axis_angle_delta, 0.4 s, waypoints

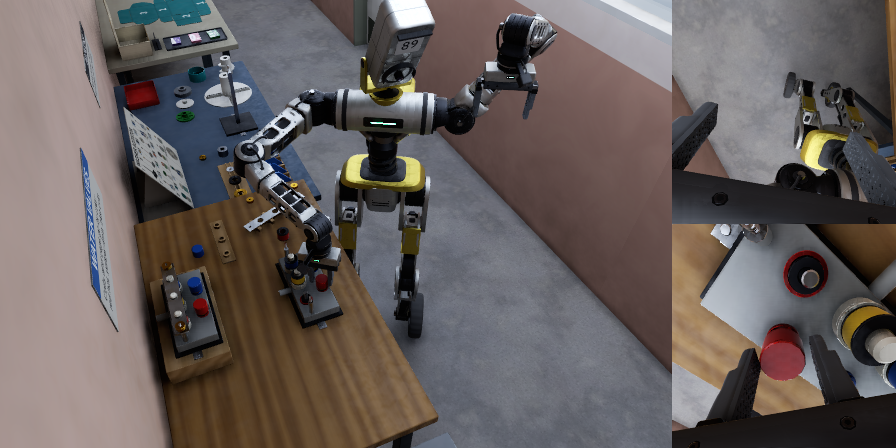R 491 -140 934, 0 0 -100, -12 -99 0, 44. L 274 296 1380, 0 0 -100, 0 -100 0, 110. Base. Camera 1439 64 2097, -71 -12 -70, -14 99 -3

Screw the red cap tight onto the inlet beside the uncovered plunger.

right position: -0.1 0.0 0.0; rotation: 0.11 -0.04 -0.99 0.8; gripper: 2.8
base: 0.0 0.0 0.0
